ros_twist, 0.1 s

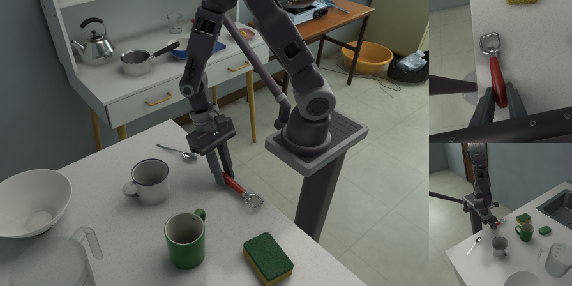R 324 -66 25, -4 38 -93, 100 9 -1, 22. Camera 722 407 669, -46 -60 -65, -78 62 -1

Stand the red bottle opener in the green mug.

twist: {linear: {x: 0.004, y: 0.003, z: 0.066}, angular: {x: 0.11, y: 0.22, z: -0.65}}
gripper: {position: 0.000}
